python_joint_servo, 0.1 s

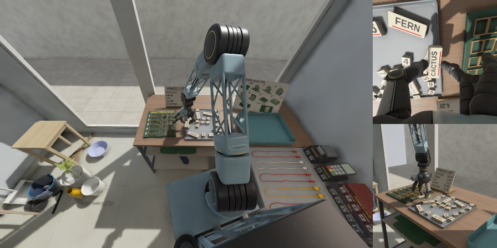R joints 13 42 13 113 -18 25 -51, 670 -21 77, 3 2 -100, 43 90 3, 29, tips 0 -28 175, 30 112 166, 0 24 178, -30 112 167. Torso joints 563. Camera 13 181 908, 60 -18 -78, -29 -96 0
arm.servo_j([0.231, 0.734, 0.234, 1.970, -0.322, 0.442, -0.890])
arm.gripper.move(0.029)
arm.move_thumb(0.000, -0.028, 0.175)
arm.move_index(0.030, 0.112, 0.166)
arm.move_middle(0.000, 0.024, 0.178)
arm.move_ring(-0.030, 0.112, 0.167)
torso.move(0.563)

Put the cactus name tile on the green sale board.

arm.servo_j([0.217, 0.779, 0.315, 1.891, -0.414, 0.501, -1.064])
arm.gripper.move(0.014)
arm.move_thumb(0.000, -0.025, 0.175)
arm.move_middle(0.000, 0.021, 0.177)
arm.move_ring(-0.030, 0.113, 0.167)
